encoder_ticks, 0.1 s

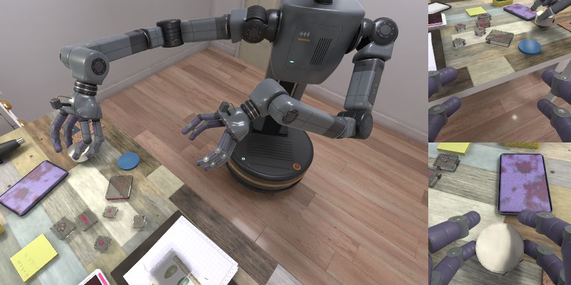R joints -9 79 23 74 -100 59 -97, 664 -738 60, 64 -16 -75, -25 -97 0, 47, tips 22 -33 176, 22 33 176, -22 38 176, -22 -38 176. L joints 49 -3 -50 89 -145 60 -85, 606 -362 84, 46 -73 -50, -84 -54 0, 108, tips 22 63 176, 22 -64 176, -22 -63 176, -22 63 176. Torso joints 398. Camera 1015 -267 609, -64 -7 -77, -15 99 4
1949,2944,2308,2887,913,2715,940,47,22,-33,176,22,33,176,-22,38,176,-22,-38,176,2606,2015,1477,3062,402,2735,1077,108,22,63,176,22,-64,176,-22,-63,176,-22,63,176,398

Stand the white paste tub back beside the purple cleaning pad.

1944,2935,2301,2889,904,2700,946,55,22,-39,176,22,40,176,-22,12,168,-22,-11,167,2606,2016,1477,3063,402,2735,1077,108,22,63,176,22,-64,176,-22,-63,176,-22,63,176,398
